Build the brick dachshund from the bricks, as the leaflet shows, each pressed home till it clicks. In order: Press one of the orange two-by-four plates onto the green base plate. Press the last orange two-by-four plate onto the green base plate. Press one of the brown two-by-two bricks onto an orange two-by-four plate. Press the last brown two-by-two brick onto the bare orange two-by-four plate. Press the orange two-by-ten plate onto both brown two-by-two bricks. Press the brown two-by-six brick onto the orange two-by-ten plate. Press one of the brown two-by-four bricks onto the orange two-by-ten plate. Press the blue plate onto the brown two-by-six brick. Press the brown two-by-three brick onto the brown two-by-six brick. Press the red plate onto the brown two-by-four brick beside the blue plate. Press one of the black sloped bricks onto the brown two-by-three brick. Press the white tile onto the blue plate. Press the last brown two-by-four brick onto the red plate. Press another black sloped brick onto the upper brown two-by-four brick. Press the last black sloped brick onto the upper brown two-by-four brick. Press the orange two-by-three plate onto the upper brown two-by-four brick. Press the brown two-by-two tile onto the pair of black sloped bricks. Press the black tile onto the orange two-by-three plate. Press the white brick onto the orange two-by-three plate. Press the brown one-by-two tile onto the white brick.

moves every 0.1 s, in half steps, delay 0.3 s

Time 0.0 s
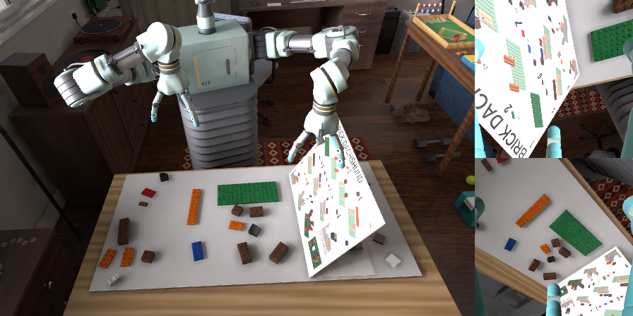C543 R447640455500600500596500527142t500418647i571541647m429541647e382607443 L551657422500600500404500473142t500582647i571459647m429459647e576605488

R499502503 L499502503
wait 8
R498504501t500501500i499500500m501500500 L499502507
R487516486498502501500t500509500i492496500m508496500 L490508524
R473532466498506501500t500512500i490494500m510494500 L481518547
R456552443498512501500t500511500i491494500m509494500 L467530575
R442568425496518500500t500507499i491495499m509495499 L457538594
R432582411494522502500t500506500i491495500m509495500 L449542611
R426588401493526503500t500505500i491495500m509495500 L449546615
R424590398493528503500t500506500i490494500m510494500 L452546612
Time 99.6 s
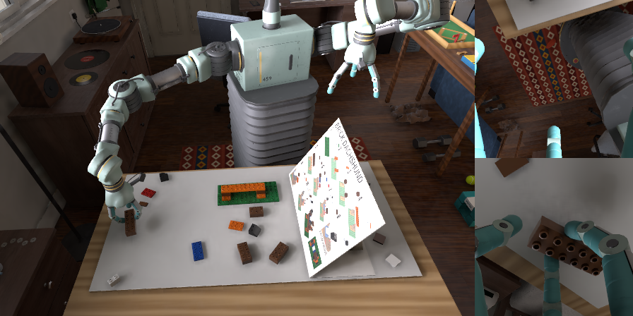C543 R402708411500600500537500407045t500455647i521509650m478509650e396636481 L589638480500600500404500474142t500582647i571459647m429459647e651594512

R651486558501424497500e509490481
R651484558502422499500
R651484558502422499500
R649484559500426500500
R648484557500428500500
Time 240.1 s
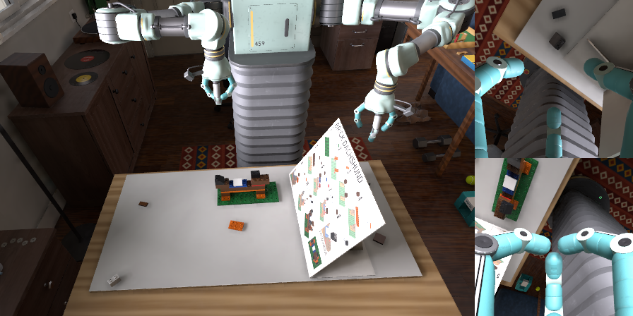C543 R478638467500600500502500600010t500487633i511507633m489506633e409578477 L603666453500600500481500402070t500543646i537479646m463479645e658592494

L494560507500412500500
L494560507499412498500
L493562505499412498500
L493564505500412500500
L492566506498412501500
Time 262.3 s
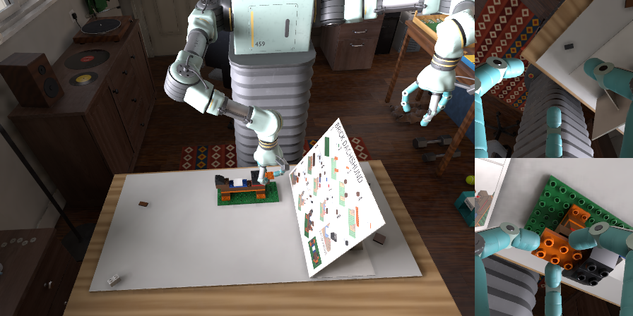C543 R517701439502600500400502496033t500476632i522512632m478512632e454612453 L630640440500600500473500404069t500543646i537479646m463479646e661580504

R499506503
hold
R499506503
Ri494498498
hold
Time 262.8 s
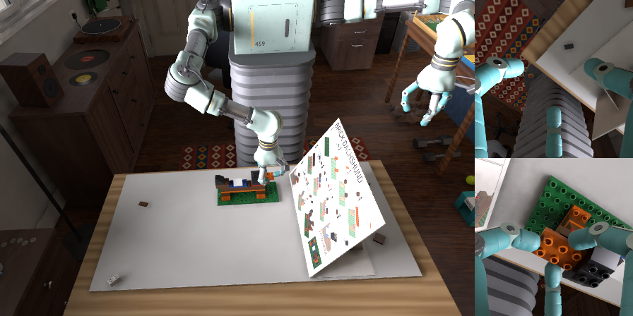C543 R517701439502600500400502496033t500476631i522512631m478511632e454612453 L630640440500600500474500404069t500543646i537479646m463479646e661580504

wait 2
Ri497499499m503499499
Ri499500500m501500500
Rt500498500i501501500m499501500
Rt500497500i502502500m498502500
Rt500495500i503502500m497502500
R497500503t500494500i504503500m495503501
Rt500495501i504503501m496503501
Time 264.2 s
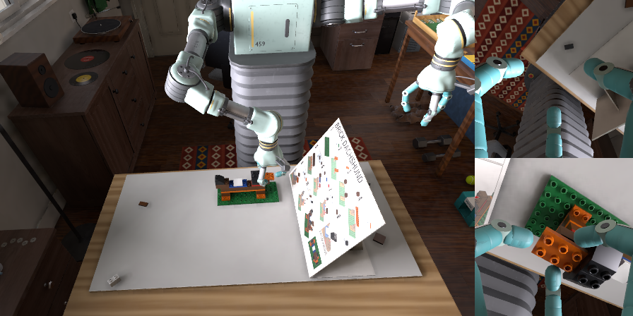C543 R517702439502600500400502496047t500468632i528515632m472515632e454612453 L630640440500600500473500404069t500543646i537479646m463479646e661580504

R499488503501500502500
R499486503
R499484503499500503500
R499484503499500503500
R497488503
hold
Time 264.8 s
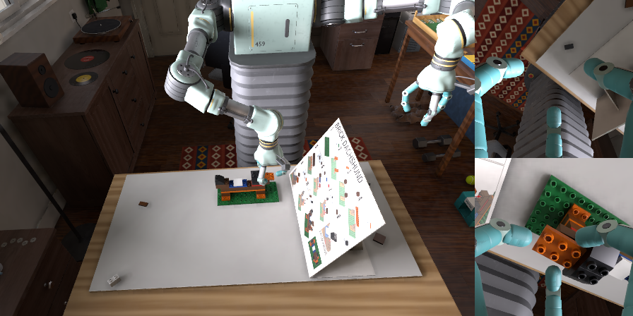C543 R517699439501600500400501496048t500468633i527516632m472515632e454610452 L630640440500600500474500404069t500543646i537479646m463479646e661580504

R496498502
hold
R498500501
hold
Rt500504500i497498500m504499500
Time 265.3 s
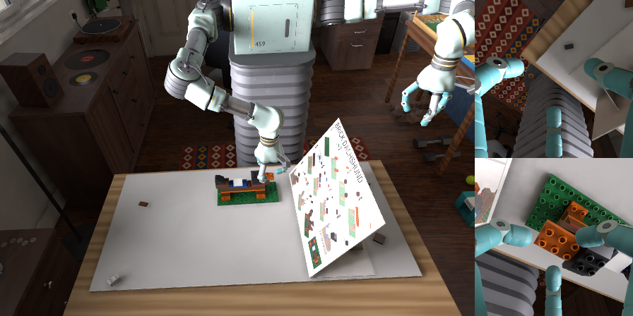C543 R517698439500600500400500496048t500468633i527516632m472515632e455609452 L630640440500600500474500404069t500543646i537479646m463479646e661580504

R490502502t500512500i490494500m510495500
R481502501i490494500m510495500
R479502502t500512500i490494500m510494500
Rt500504500i495497500m505497500
R494502502t500501498i495497497m505497497
Rt500499500i497499500m502499500
Rt500502501i496498501m503498501
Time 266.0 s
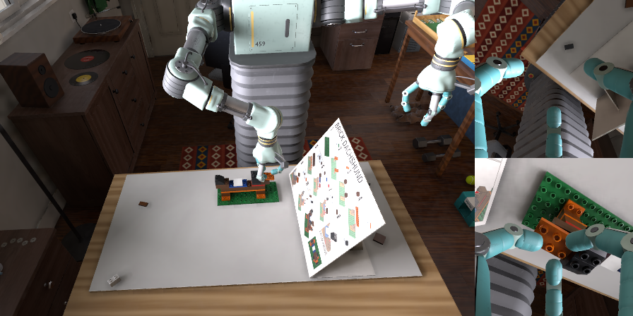C543 R515698439500600500400500496020t500483633i516509633m484509632e452609453 L630640440500600500474500404069t500543646i537479646m463479646e661580504

Rt500503501
R499506503t500505500
R497510503t500505497i494496495m506496496
R497514503t500502500i500500499m501500500
R496516502i501501501
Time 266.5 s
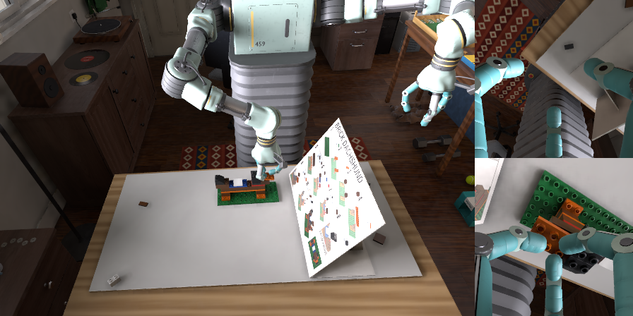C543 R515698439500600500400500496012t500485633i511507633m488507633e453609453 L630640440500600500474500404069t500543646i537479646m463479646e661580504

R498518501
R498520501i502501502
R499524503m498501502
R499524503501500502500i503501502
R497524503i504501503m497501503
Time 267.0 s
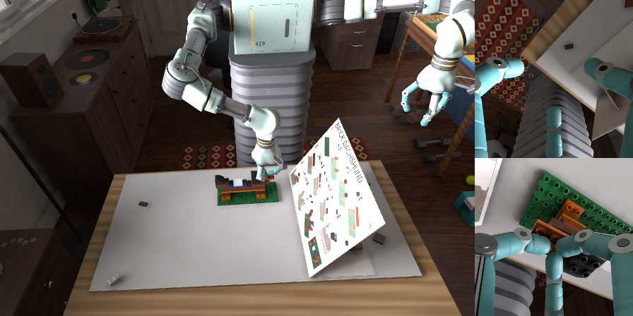C543 R515700439500600500400500496008t500487632i509506631m490506631e453610453 L630640440500600500474500404069t500543646i537479646m463479646e661580504

R497522503i504501504m497501504
Rt500499501i504501505m497501505
R497520503i505501505 L497502499
R497508503t500498501i505501506m496501506
R497494503i506501506
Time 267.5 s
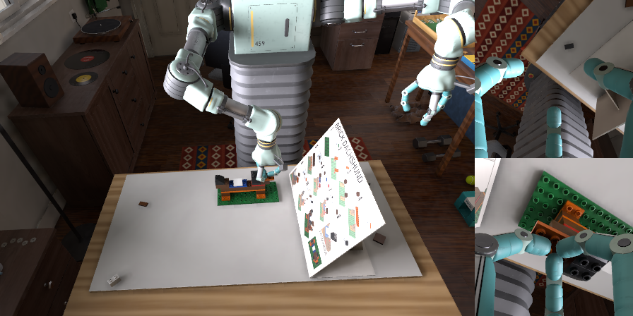C543 R515700439500600500400500496007t500488632i509506630m490506630e454611453 L630640441500600500473500404069t500543646i537479646m463479646e661580504

R497480503t500498501i506501506m495502506
R497468503t500499501i506502505m495502505
R493458509
R490454517t500501500i498500498m501500498
R488466518i496499497m503499497
hold
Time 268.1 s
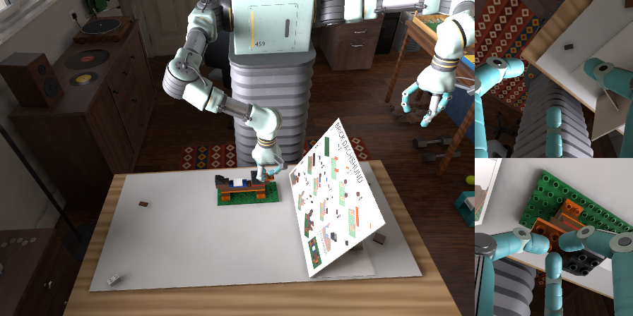C543 R515697439500600500400500496015t500486633i515507636m486507636e453607452 L630640440500600500473500404069t500543646i537479646m463479646e661580504

hold
Ri499500499m501500499
hold
hold
R499500503
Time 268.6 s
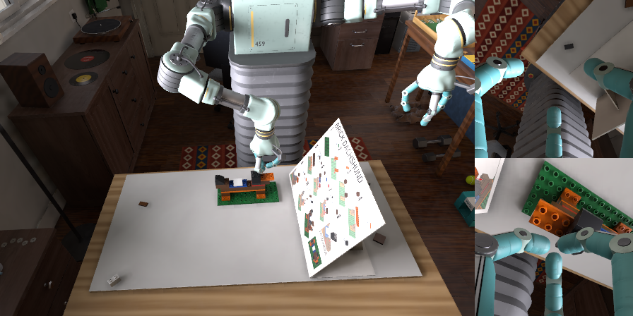C543 R513691441500600500400500496010t500487633i511506633m489507633e451604452 L630640440500600500474500404069t500543646i537479646m463479646e661580504

R499494503
R499474503
R499454503
R498436501
R497436503
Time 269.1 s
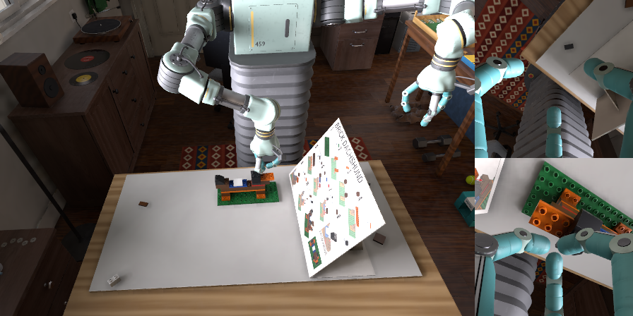C543 R514690441500600500400500496010t500487633i511507633m489507633e451603452 L630640440500600500473500404069t500543646i537479646m463479646e661580504

R497452503
hold
hold
hold
R498502501499500498500
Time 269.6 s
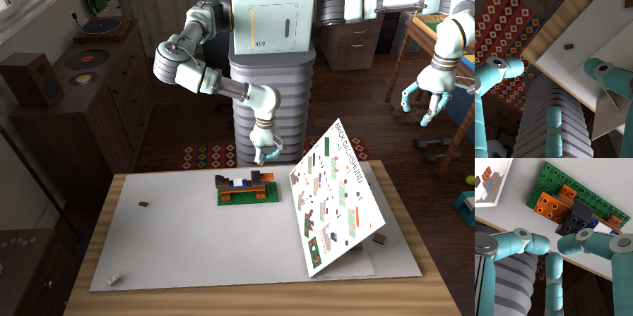C543 R514679441500600500400500496010t500487633i511507633m489507633e449595453 L630640440500600500474500404069t500543646i537479646m463479646e661580504

hold
hold
hold
B500500496
B500500483
B500500464
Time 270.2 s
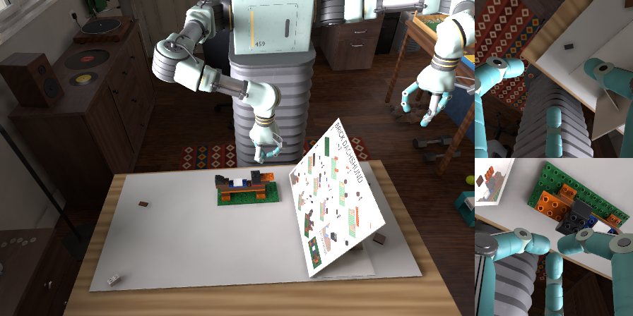C543 R514679441500600500400500496010t500487633i511507633m489507633e449596453 L630640440500600500473500404069t500543646i537479646m463479646e661580504

B500500446
B500500435
B500500431
B500500435
B500500445
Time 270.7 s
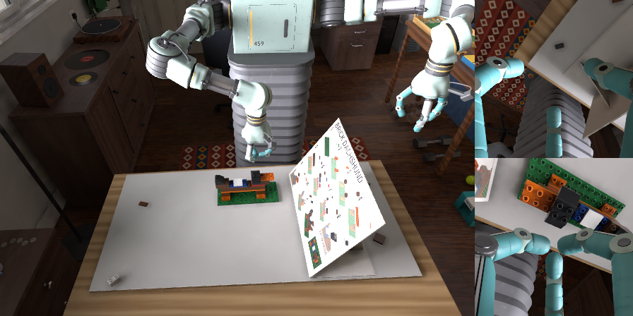C543 R499679443500600500400500509010t500487633i511507633m489507633e436596464 L614640427499600500461500408069t500543646i537479646m463479646e654580486

B500500461
B500500481
hold
hold
hold
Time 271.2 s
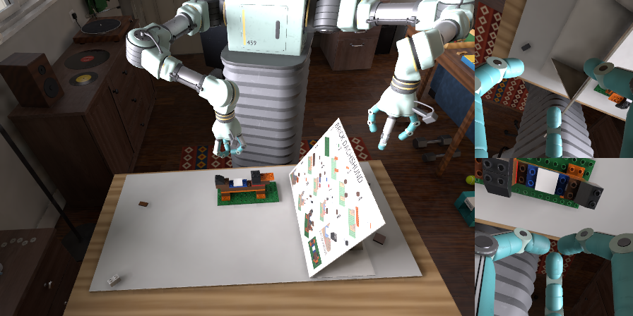C543 R482679449501600500403501525010t500487633i511507633m489507633e423596479 L593640414500600500447500415069t500543646i537479646m463479646e641580466

hold
hold
hold
hold
hold
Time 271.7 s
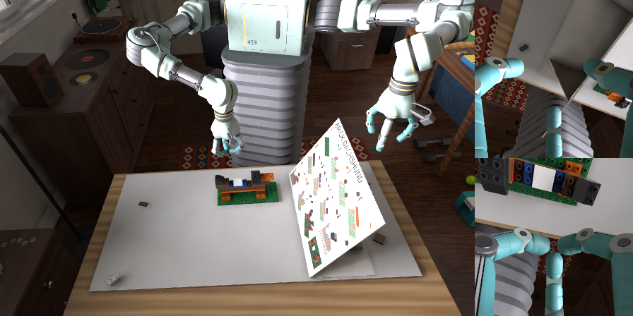C543 R482679449500600500403500525010t500487633i511507633m489507633e423596479 L593640414500600500447500415069t500543646i537479646m463479646e641580466

hold
R475496513 L511526495t500495494i494504491m506503491
R450492526 L523554488t500491490i491505487m509505487
R415484540 L539590479500502500500t500490489i495503493m505503493
R397480550 L549614473t500492497i495503499m505503499
